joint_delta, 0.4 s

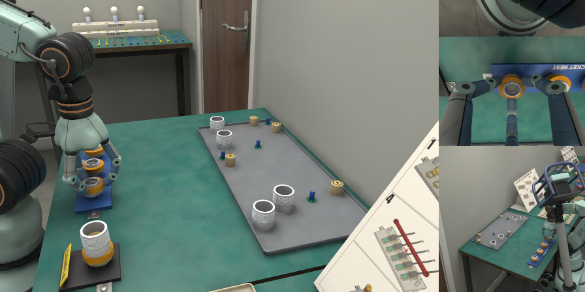R joints 21 -45 146 6 67 -83, 148 -35 45, 0 1 -100, 50 87 1, 40, tips 0 -28 146, 24 14 146, -25 15 146. Torso joints 23. Base. Camera 237 -691 444, 23 86 -46, 97 -26 0

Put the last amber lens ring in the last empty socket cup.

R499501502500496500485t500504498i494496498m506496498 B500500500
